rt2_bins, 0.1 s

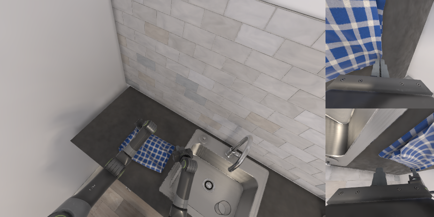R 720 67 255, 49 54 -68, -74 67 0, 0. L 702 375 214, 11 57 -82, 2 82 57, 2. Camera 313 -25 1267, 49 28 -83, 56 -83 6

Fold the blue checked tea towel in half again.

0 128 128 128 128 128 128 255 128 128 128 129 128 129 255
